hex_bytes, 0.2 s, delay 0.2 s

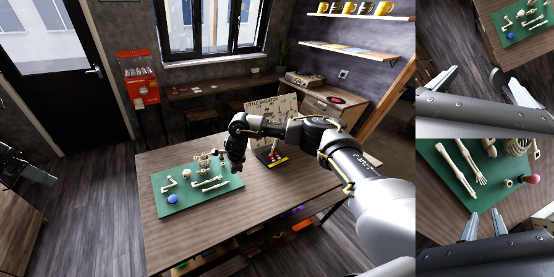R 120 604 519, 6 96 27, -9 -26 96, 29. L -394 289 229, 7 96 25, 97 0 -26, 110. Base. Camera 731, 0 63 78, 100 0 0

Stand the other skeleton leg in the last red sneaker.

A347C586C8D47B26B5BD5800800800800800800000800800800
